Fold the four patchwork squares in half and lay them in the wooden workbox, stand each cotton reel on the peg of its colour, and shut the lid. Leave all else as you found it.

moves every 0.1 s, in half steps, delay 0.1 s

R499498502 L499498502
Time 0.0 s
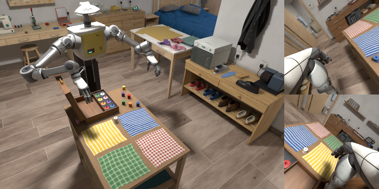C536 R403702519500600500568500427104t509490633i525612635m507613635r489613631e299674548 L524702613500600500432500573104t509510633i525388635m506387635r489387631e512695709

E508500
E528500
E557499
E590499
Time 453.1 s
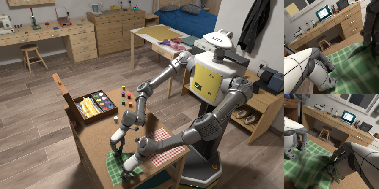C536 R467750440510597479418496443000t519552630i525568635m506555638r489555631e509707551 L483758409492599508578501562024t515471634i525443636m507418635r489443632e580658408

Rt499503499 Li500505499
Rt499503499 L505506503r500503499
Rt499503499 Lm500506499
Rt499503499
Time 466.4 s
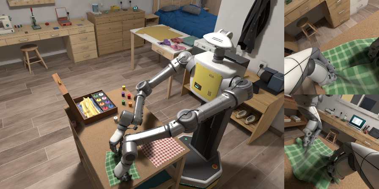C536 R467752440512598482429495430000t519552630i525568635m506555638r489555631e507705552 L478756406528591531576459550000t517460635i525448635m506447636r489449631e564675435

Rt499503499 Lt504465483
Rt499503499 Lt504465483
Rt499503499 Lt504466483
Rt499503499 Lt504466483
Rt499503499 Lt504466483
Rt499503499 Lt504466483
Rt499503499 Lt504466484
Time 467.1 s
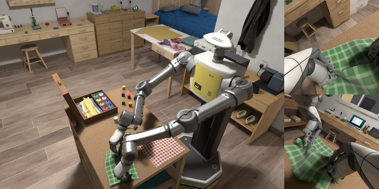C536 R467752440512598482429495430000t519552630i525568635m506555638r489555631e507705552 L478756406528591531576459550000t517459634i525447635m506448636r489449631e564675435

Rt499503499 Lt504466484
Rt499503499 Lt504467484
Rt499503499 Lt504467484
Rt499503499 Lt504467484
Rt499503499 Lt504467484
Rt499503499 Lt504466484
Rt499503499 Lt504466484
Rt499503499 Lt504467484
Rt499503499 Lt504467484
Rt499503499 Lt504467484
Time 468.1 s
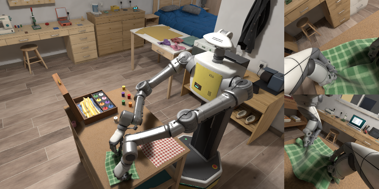C536 R467752440512598482429495430000t519552630i525568635m506555638r489555631e507705552 L478756406528591531576459550000t517458634i525447635m506448636r489449631e564675435

Rt499503499 Lt504467484
Rt499503499 Lt504467484
Rt499503499 Lt504467484
Rt499503499 Lt504467484
Rt499503499 Lt504467484
Rt499503499 Lt504467484
Rt499503499 Lt504467484
Rt499503499 Lt504467484
Rt499503499 Lt504467484
Rt499503499 Lt504467484
Rt499503499 L511496505t504467484
Rt499503499 Lt504467484
Rt499503499 Lt504467484
Rt499503499 Lt504467484
Rt499503499 Lt504467484
Rt499503499 Lt504467484
Rt499503499 Lt504467484
Rt499503499 Lt504467484
Rt499503499 Lt504467484
Rt499503499 Lt504467484
Rt499503499 Lt504467484
Rt499503499 Lt504467484
Rt499503499 Lt504467484
Rt499503499 Lt504467484
Rt499503499 Lt504467484
Rt499503499 Lt504467484
Rt499503499 Lt504467484
Rt499503499 Lt504467484
Rt499503499 Lt504467484
Rt499503499 Lt504467484
Rt499503499 Lt504467484
Rt499503499 Lt504467484
Rt499503499 Lt504467484
Rt499503499 Lt504467484
Rt499503499 Lt504467484
Rt499503499 Lt504467484
Rt499503499 Lt504467484
Rt499503499 Lt504467484
Rt499503499 Lt504467484
Rt499503499 Lt504467484
Rt499503499 Lt504467484
Rt499503499 Lt504467484
Rt499503499 Lt504467484
Rt499503499 Lt504467484
Rt499503499 Lt504467484
Rt499503499 Lt504467484
Rt499503499 Lt504467484
Rt499503499 Lt504467484
Rt499503499 Lt504467484
Rt499503499 Lt504467484
Rt499503499 Lt504467484
Rt499503499 Lt504467484
Rt499503499 Lt504467484
Rt499503499 Lt504467484
Rt499503499 Lt504467484
Rt499503499 Lt504467484
Rt499503499 Lt504467484
Rt499503499 Lt504467484
Rt499503499 Lt504467484
Rt499503499 Lt504467484
Rt499503499 Lt504467484
Rt499503499 Lt504467484
Rt499503499 Lt504467484
Rt499503499 Lt504467484
Rt499503499 Lt504467484
Rt499503499 Lt504467484
Rt499503499 Lt504467484
Rt499503499 Lt504467484
Rt499503499 Lt504467484
Rt499503499 Lt504467484
Rt499503499 Lt504467484
Rt499503499 Lt504467484
Rt499503499 Lt504467484
Rt499503499 Lt504467484
Rt499503499 Lt504467484
Rt499503499 Lt504467484
Rt499503499 Lt504467484
Rt499503499 Lt504467484
Rt499503499 Lt504467484
R502496501t499503499 L508492503499500502500t504467484e513500480
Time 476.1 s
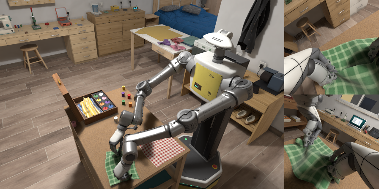C536 R467752440512598482429495430000t519552630i525568635m506555638r489555631e507705552 L478756406528591531576459550000t517458634i525447636m506449635r489449631e564675435

R502492501t499503499 L509488504497502505500t504467484e531492434
R503486499t499503499 L516482505496502507500t504467484
R504482501t499503499 L520478506493502510500t504467484
R506476502t499503499 L518472509494502513500t504467484
